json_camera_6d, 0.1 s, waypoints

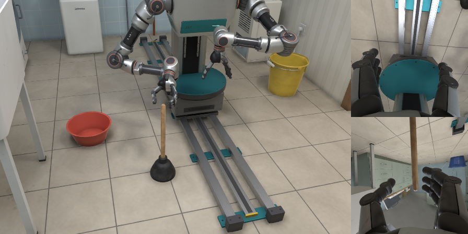R -60 -72 1538, -16 85 -50, 99 13 -11, 60, tips 0 -42 145, 23 36 147, 0 36 147, -23 36 147. L 227 -230 1751, -3 83 56, -97 12 -23, 126, tips 0 76 145, 23 -74 147, 0 -74 147, -23 -74 147. Base. Camera 1187, 3 -83 -56
{"right": {"position": [-0.060, -0.072, 1.538], "rotation": [0.024, 0.512, 0.859, 0.986, 0.129, -0.105], "gripper": 0.060, "thumb": [0.000, -0.042, 0.145], "index": [0.023, 0.036, 0.147], "middle": [0.000, 0.036, 0.147], "ring": [-0.023, 0.036, 0.147]}, "left": {"position": [0.227, -0.230, 1.751], "rotation": [0.257, 0.547, -0.797, -0.966, 0.121, -0.228], "gripper": 0.126, "thumb": [0.000, 0.076, 0.145], "index": [0.023, -0.074, 0.147], "middle": [0.000, -0.074, 0.147], "ring": [-0.023, -0.074, 0.147]}, "base": [0.000, 0.000, 0.000]}

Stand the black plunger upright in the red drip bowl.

{"right": {"position": [-0.041, -0.066, 1.533], "rotation": [0.035, 0.613, 0.789, 0.982, 0.127, -0.142], "gripper": 0.058, "thumb": [0.000, -0.039, 0.145], "index": [0.023, 0.037, 0.147], "middle": [0.000, 0.037, 0.147], "ring": [-0.023, 0.037, 0.147]}, "left": {"position": [0.232, -0.234, 1.754], "rotation": [0.257, 0.548, -0.796, -0.966, 0.123, -0.227], "gripper": 0.126, "thumb": [0.000, 0.076, 0.145], "index": [0.023, -0.074, 0.147], "middle": [0.000, -0.074, 0.147], "ring": [-0.023, -0.074, 0.147]}, "base": [0.000, 0.000, 0.000]}
